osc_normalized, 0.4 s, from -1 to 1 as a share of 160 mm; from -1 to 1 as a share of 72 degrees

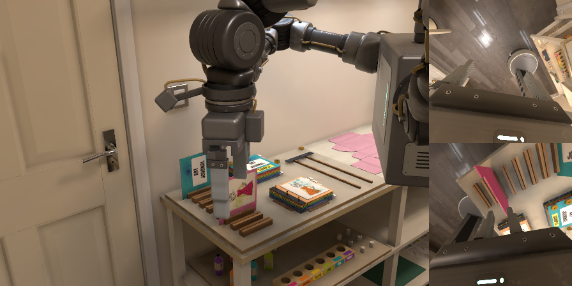R 502 -169 1006, 0 0 -100, 57 -82 0, 28. L 384 501 1247, 0 0 -100, 0 -100 0, 110. Base. Camera 258 1029 1521, 25 -90 -35, -97 -25 -4

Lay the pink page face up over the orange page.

[0.147, 0.122, -0.051, 0.003, 0.000, 0.173, 0.50, 0.000, 0.000, 0.000, 0.000, 0.000, 0.000, -1.00, 0.000, 0.000, 0.000]
